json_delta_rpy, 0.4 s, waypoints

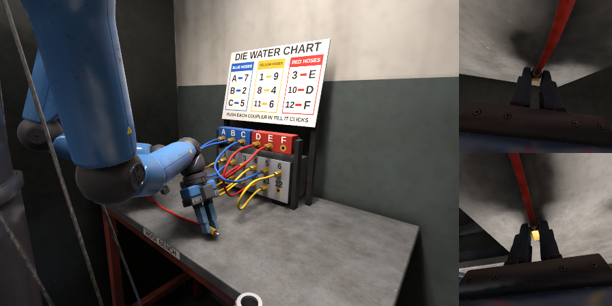R 341 -17 30, 14 -39 -91, 94 34 0, 18. L 200 361 32, -26 66 -71, -93 -37 0, 18. Base. Camera 110 -599 384, 43 87 -22, 90 -44 1

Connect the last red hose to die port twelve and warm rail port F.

{"right": {"position": {"x": 52.5, "y": -20.3, "z": 33.1}, "rotation": {"roll": 7.4, "pitch": -3.5, "yaw": 16.0}, "grip": 0.00}, "left": {"position": {"x": 68.7, "y": -57.8, "z": 106.4}, "rotation": {"roll": 2.4, "pitch": -5.6, "yaw": -21.9}, "grip": 0.00}, "base": {"forward": -0.2, "left": -0.1, "turn_left": 0.0}}
